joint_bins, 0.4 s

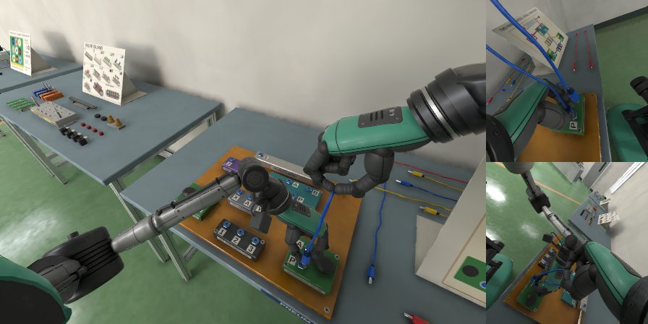R joints 82 50 -58 126 101 -73 -6, 352 -30 1099, 0 5 -100, 15 99 5, 0, tips 18 39 107, 19 52 108, 6 45 63, -10 43 56, -22 42 51. L joints 35 29 -45 113 71 -76 -18, 350 -28 888, -24 -12 -96, -20 98 -7, 5, tips 15 -36 124, 24 -54 125, 6 -57 125, -10 -43 56, -22 -42 51. Torso joints 274. Base. Head 18 36. Camera 124 26 1336, 71 24 -66, 30 -95 -3

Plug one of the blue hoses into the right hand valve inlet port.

123 130 126 130 124 132 126 0 128 128 128 128 128 128 128 128 128 128 128 128 128 128 128 127 128 127 126 127 130 126 0 128 128 128 128 128 128 128 128 128 128 128 128 128 128 128 128 128 128 128 128 128
